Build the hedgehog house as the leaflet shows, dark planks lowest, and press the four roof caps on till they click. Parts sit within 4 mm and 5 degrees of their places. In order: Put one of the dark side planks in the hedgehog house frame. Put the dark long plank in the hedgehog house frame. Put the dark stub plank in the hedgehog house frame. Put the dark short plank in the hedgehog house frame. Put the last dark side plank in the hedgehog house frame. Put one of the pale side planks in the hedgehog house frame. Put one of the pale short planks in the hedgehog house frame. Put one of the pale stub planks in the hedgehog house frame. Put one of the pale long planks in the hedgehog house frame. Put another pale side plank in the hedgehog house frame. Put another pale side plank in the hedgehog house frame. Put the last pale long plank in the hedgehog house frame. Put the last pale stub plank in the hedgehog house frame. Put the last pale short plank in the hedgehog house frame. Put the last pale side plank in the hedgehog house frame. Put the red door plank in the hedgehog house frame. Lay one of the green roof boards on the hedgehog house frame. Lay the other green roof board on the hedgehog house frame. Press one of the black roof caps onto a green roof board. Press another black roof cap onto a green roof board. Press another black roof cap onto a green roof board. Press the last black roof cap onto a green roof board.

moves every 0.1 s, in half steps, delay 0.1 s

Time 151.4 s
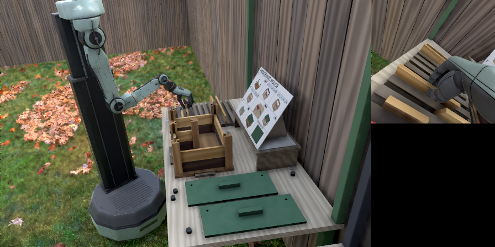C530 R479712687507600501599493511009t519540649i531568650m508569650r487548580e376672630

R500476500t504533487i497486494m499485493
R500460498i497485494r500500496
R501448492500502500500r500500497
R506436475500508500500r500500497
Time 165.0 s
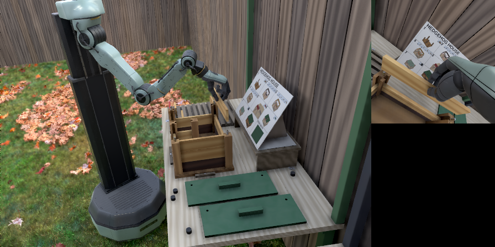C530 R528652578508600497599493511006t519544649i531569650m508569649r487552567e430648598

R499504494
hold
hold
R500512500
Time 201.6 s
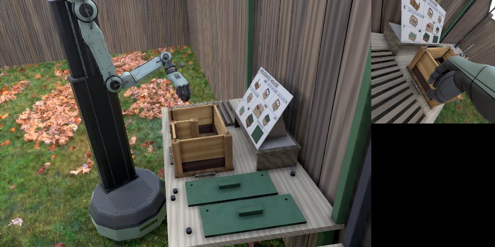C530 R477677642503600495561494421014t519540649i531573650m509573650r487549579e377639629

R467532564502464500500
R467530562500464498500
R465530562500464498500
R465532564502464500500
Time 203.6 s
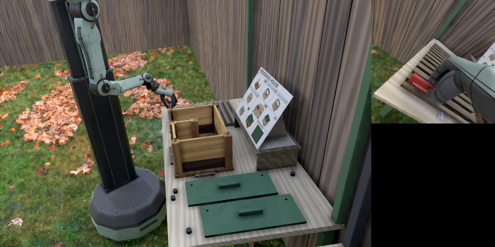C530 R450712694507600501599493511014t519540649i531573650m509573650r487549580e364639620

Rt500502500i500498500m500498500
R500502500t500505500i500495500m500495500
Rt500505500i500495500
Rt500501500i500494500m499500500
Rt501507498i500497499m499497499r500500499
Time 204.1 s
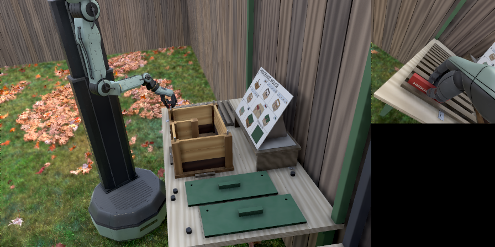C530 R450712694507600501599493511009t519542649i531570650m509570650r487549580e364639620

Rt502519493i498493496m499492496r500500497
R500500500t503530488i497488494m499487494r500500496
R500486500t504530487i497486494m499486493
R500468498i498485494r500500497
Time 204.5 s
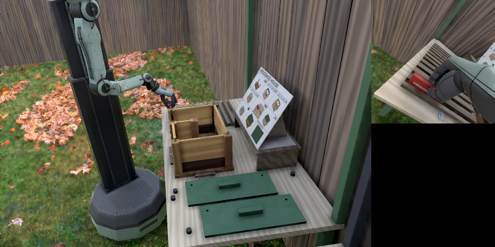C530 R450712694507600501599493511006t519544648i530570650m508569650r487549577e364639620

R503454494r500500497
R506444487t503528488r500500497
R513436467r500500497
R520432444498500500500r500501497
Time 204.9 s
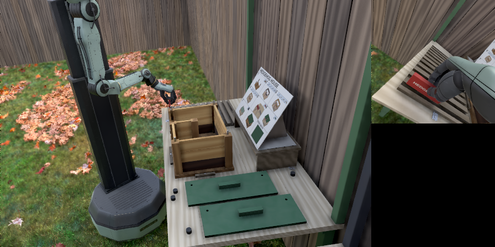C530 R451701692507600501599493511006t519544648i531569650m508569650r487549573e362639617

R524434429
R527438423496500499500r500501497
R527440421
R527440421
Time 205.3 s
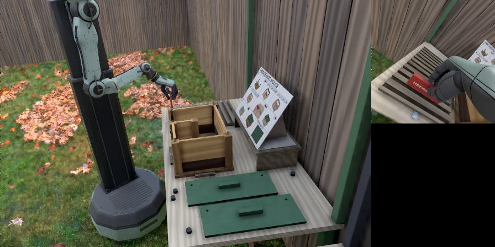C530 R456686675507600499599493511006t519544648i531569650m508569650r487550569e355638615

R525440421496500499500r500502498
R521440420
R519440418
R517440418496500499500
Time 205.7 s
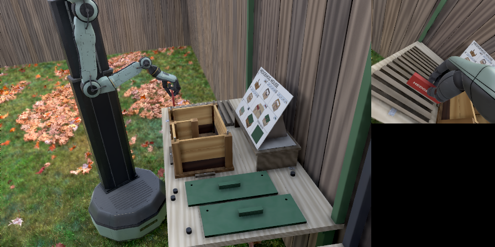C530 R461673657507600498599493511006t519544648i531569650m508569650r487552567e351637618

R515440417
R513442417
R510446415496502499500
R506450412
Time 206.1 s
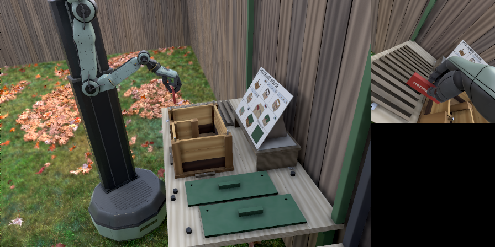C530 R464661641508600497599493512006t519544648i531569650m508569650r487552567e352638622

R504466410496500501500
R503480407
R499488405496500499500
R497492405
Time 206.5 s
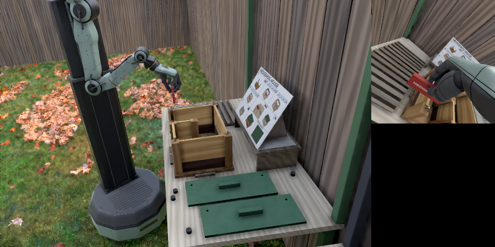C530 R465653620508600495599493512006t519544648i531569650m508569650r487552567e357639626

R495496404496502499500
R493502404496502501500
R495510421496500501500
R496514443
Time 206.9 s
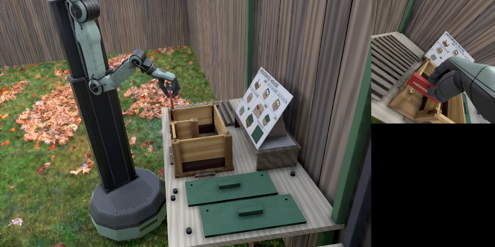C530 R464652596508599493599493512006t519544648i531569650m508569650r487552567e364639627

R498512469
hold
R500500500
hold
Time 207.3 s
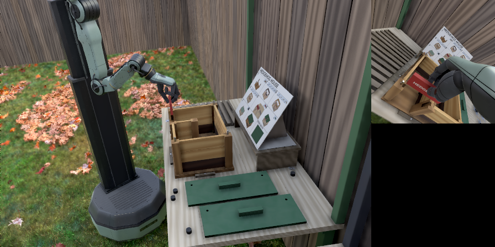C530 R463654591508599493599493512006t519544648i531569650m508569650r487552567e365639627

R500500500
R500510500498500500500
R498526502
R498532502498498500500
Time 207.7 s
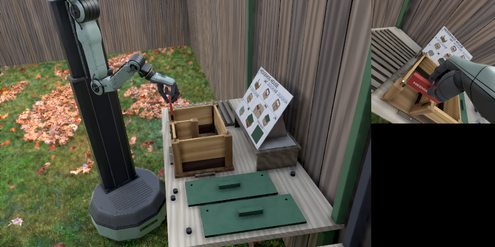C530 R463655591508599492599493512006t519544648i531569650m508569650r487552567e364639627

R498528500
R498524500
R500522500
R499516504
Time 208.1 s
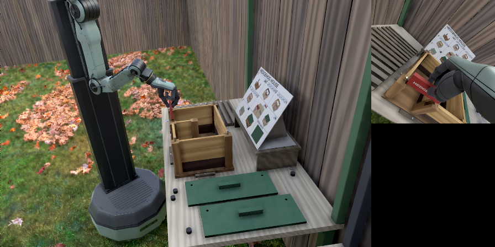C530 R463662591508599491599493513006t519544648i531569650m508569650r487552567e361639629

R499508508
R499508504504500501500
R501510496508500501500
R501512492510500499500
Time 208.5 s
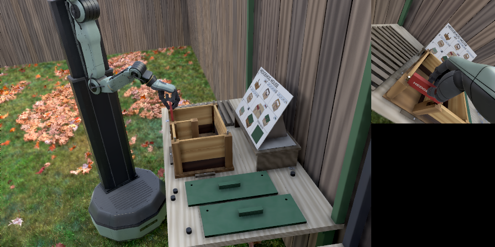C530 R463664591508599492599493513006t519544648i531569650m508569650r487552567e360639630

R501514492510500499500
R501518494508500501500
R501524496
R500518498
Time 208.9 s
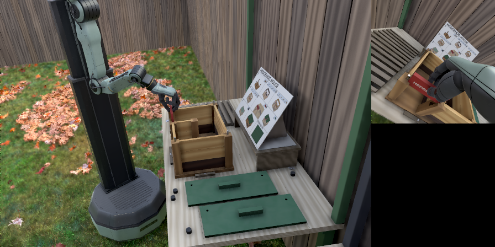C530 R463669590508600499599492512006t519544648i531569650m508569650r487552567e362639629

hold
hold
R500520500
R500540500t502521492i497488496m499489495
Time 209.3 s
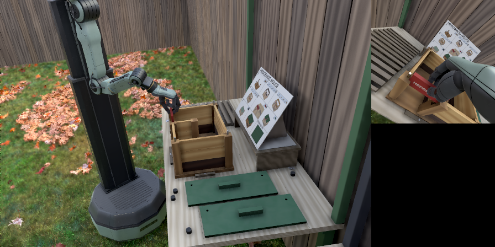C530 R463671590508600499599492512006t519544648i531569650m508569650r487552567e361639629

R500540500t501507498i499496499m500496499
R500532500t500499500i500501500m500501500
R498518500
Ri500501500
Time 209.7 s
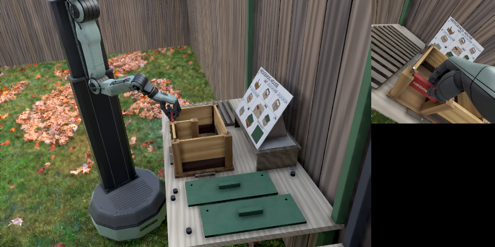C530 R463679590508600499599493512008t519543649i531570650m508570650r487552567e360639630

Rt500500499i500501500m500501500
Rt500498500i500502500m500502500
R500498500t500498500
R500482500
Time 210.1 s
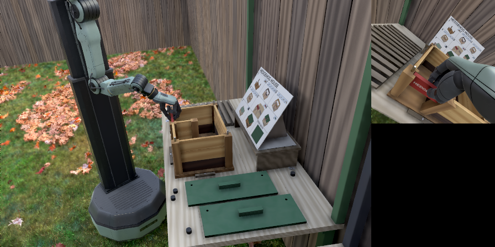C530 R463679590508600499599492512012t519541648i531572650m508572650r487552567e360639630

R500464500t500499500r500498504
R500446500r500497507
R500434500r500497509
R502440500r500499507
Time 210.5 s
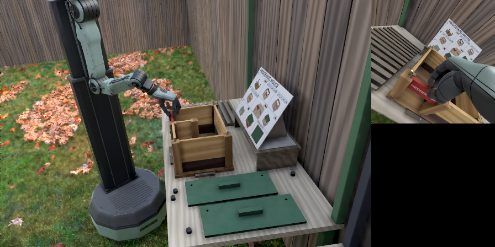C530 R463672590508600499599492512014t519540648i531573650m508573650r487550571e361639630

R502454500r500500505
R500476500r500500503
hold
R500500500r500500501
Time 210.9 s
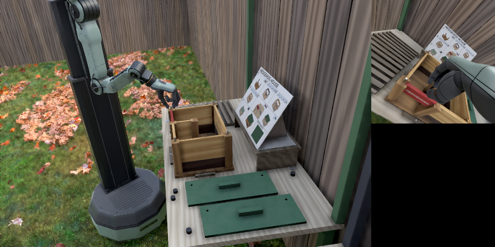C530 R463662590508600499599492512014t519540648i531573650m508573650r487549579e364639628

hold
hold
B503500498
B509500495
B515500491
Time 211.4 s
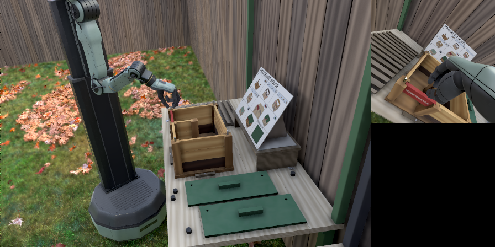C530 R463661589508600499599492512014t519540648i531573650m508573650r487549579e364639627

B521500487
B526500483
B532499480
R500500498 B537499477
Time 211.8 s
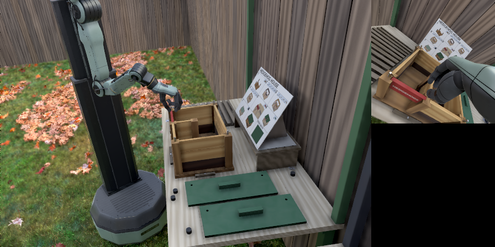C530 R467662573508600499599492507014t519540648i531573650m508573650r487549579e371639616

B542499476
B546499473
B550499469
B553498467
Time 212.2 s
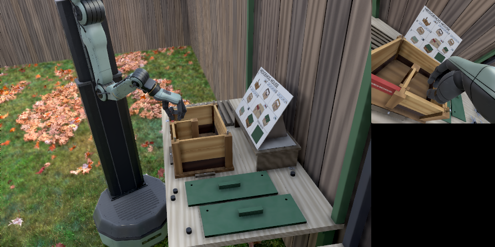C530 R472662551508600498600492499014t519540648i531573650m508573650r487549579e378639603

R498500498 B557498465
B559498465
B561498464
B562498462
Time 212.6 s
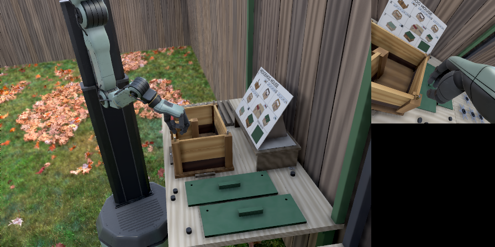C530 R476662512507600497599492487014t519540648i531573650m508573650r487549579e391639574

B563498461
B563497461
B563497461
B562498464
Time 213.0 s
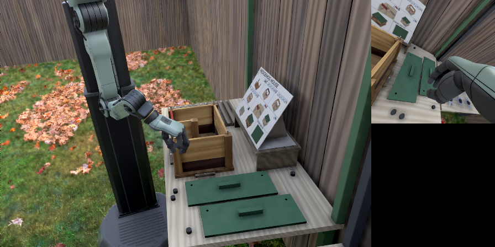C530 R476662479507600497597493476014t519540648i531573650m508573650r487549579e397639554

B561498466
B559498464
B555498466
B552498468
